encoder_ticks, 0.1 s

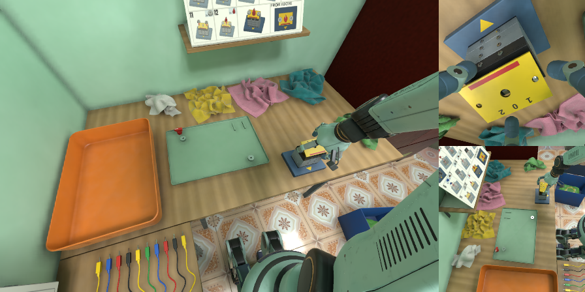R joints 36 0 133 38 26 -101, 328 -195 120, 33 -3 -94, 79 56 26, 82, tips 0 -49 147, 42 24 147, -43 24 147. Torso joints 196. Base. Camera 47 197 633, 55 -10 -83, -18 -98 0
2460,2051,3557,2475,2347,901,82,0,-49,147,42,24,147,-43,24,147,196,0,0,2048

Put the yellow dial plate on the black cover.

2457,2051,3555,2471,2348,908,82,0,-49,147,42,24,147,-42,24,147,196,0,0,2048
